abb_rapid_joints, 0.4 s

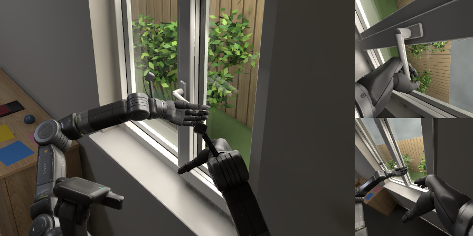R joints 121 35 -44 91 -72 89 -100, 322 -61 1516, -16 75 -64, 97 24 4, 96, tips 15 -12 123, 21 106 124, 4 106 125, -13 107 122, -28 104 102. L joints -50 123 80 95 85 -44 155, 593 226 1414, 66 -75 8, -61 -46 65, 13, tips 15 -33 125, 21 -60 125, 4 -61 125, -12 -62 122, -27 -64 110. Torso joints 339. Camera -320 -817 2286, 51 66 -55, 79 -61 -1
T_ROB_R: MoveAbsJ [121.2,35.2,-44.1,90.8,-72.2,89.1,-99.5], vmax, fine, tool0;
T_ROB_R: g_MoveTo 96.0;
T_ROB_R: Set_thumb [14.9,-12.0,123.1];
T_ROB_R: Set_index [21.1,105.6,124.2];
T_ROB_R: Set_middle [3.9,106.3,125.3];
T_ROB_R: Set_ring [-12.6,106.7,121.6];
T_ROB_R: Set_little [-28.1,104.3,102.2];
T_ROB_L: MoveAbsJ [-49.9,123.0,79.7,94.9,85.2,-44.1,155.1], vmax, fine, tool0;
T_ROB_L: g_MoveTo 13.1;
T_ROB_L: Set_thumb [15.4,-32.6,124.9];
T_ROB_L: Set_index [21.1,-60.2,125.4];
T_ROB_L: Set_middle [4.1,-61.1,125.1];
T_ROB_L: Set_ring [-12.5,-61.7,121.8];
T_ROB_L: Set_little [-27.2,-63.9,109.5];
Set_torso [339.1];

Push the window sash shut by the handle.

T_ROB_R: MoveAbsJ [121.0,35.4,-44.0,90.9,-72.2,89.1,-99.6], vmax, fine, tool0;
T_ROB_L: MoveAbsJ [-48.6,121.1,74.3,94.2,88.7,-42.3,146.3], vmax, fine, tool0;
T_ROB_L: g_MoveTo 12.4;
T_ROB_L: Set_index [21.9,-59.2,125.3];
T_ROB_L: Set_middle [4.1,-60.9,125.7];
T_ROB_L: Set_ring [-12.5,-62.0,121.9];
T_ROB_L: Set_little [-27.1,-63.9,109.5];
